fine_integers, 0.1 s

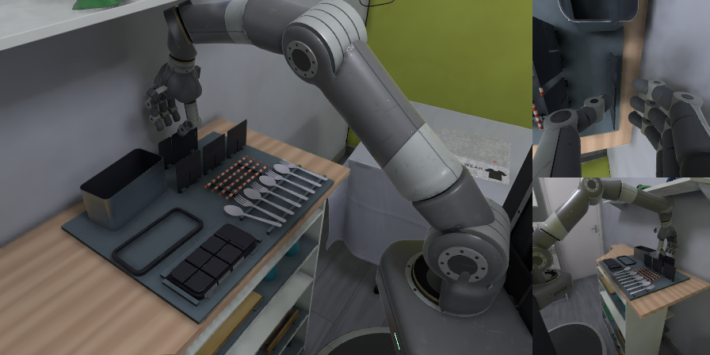R 614 -482 128, 21 -15 -97, 78 -57 26, 26, tips 0 -25 176, 30 24 178, 0 24 178, -30 24 178. Base. Camera 404 475 681, -3 -80 -60, -100 2 2
61438,-48219,12805,25886,13135,1734,2561,0,-2517,17579,3034,2374,17765,0,2374,17765,-3034,2374,17765,0,0,0

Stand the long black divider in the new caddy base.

61274,-48044,10776,26327,13366,1347,1841,0,-2017,17579,3034,1974,17765,0,1974,17765,-3034,1974,17765,3,0,0
